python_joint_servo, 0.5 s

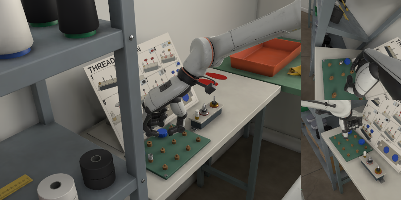R joints -14 -1 120 25 40 -70, 535 209 62, 1 -2 -100, 66 75 -1, 11, tips 25 44 155, 25 90 157, 9 62 105, -14 57 94, -30 55 84. Torso joints 304. Base. Camera -41 831 656, 62 -62 -48, -72 -69 -5
arm.servo_j([-0.243, -0.018, 2.095, 0.440, 0.693, -1.228])
arm.gripper.move(0.011)
arm.move_thumb(0.025, 0.044, 0.155)
arm.move_index(0.025, 0.090, 0.157)
arm.move_middle(0.009, 0.062, 0.105)
arm.move_ring(-0.014, 0.057, 0.094)
arm.move_little(-0.030, 0.055, 0.084)
torso.move(0.304)
base.move(0.000, 0.000, 0.000)

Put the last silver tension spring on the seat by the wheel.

arm.servo_j([-0.336, 0.116, 1.990, 0.524, 0.770, -1.451])
arm.move_index(0.025, 0.088, 0.156)
arm.move_little(-0.030, 0.056, 0.084)
